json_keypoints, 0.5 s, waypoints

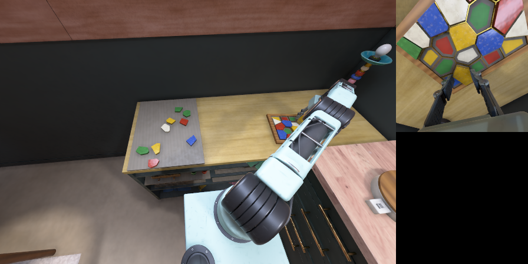R 512 -599 874, 22 -12 -97, 49 87 0, 49. Base. Head -6 54. Camera -7 128 1541, 58 -6 -81, -10 -100 0
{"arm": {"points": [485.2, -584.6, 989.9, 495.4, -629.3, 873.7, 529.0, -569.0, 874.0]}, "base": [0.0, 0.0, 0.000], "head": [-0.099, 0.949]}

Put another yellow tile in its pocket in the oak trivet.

{"arm": {"points": [484.8, -584.5, 981.9, 497.4, -625.2, 865.8, 526.4, -573.3, 866.0]}, "base": [0.0, 0.1, 0.000], "head": [-0.101, 0.946]}
